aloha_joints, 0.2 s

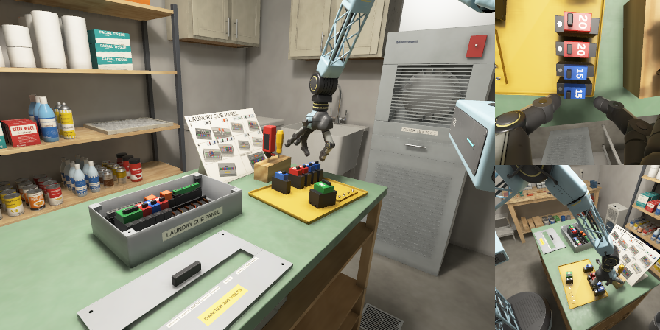R joints 44 51 1 97 1 30 -25, 570 -483 118, 3 -1 -100, 94 -33 3, 51, tips 0 -38 176, 30 125 157, 0 36 178, -30 124 157. Torso joints 706. Camera 252 626 424, 47 -82 -31, -86 -50 1
[0.774, 0.894, 0.013, 1.696, 0.017, 0.524, -0.440, 0.34, 0.000, -0.038, 0.176, 0.030, 0.125, 0.157, 0.000, 0.036, 0.178, -0.030, 0.124, 0.157, 0.706]

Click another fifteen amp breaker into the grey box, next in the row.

[0.776, 0.915, 0.013, 1.702, 0.017, 0.497, -0.442, 0.34, 0.000, -0.038, 0.176, 0.030, 0.125, 0.157, 0.000, 0.036, 0.178, -0.030, 0.124, 0.157, 0.706]
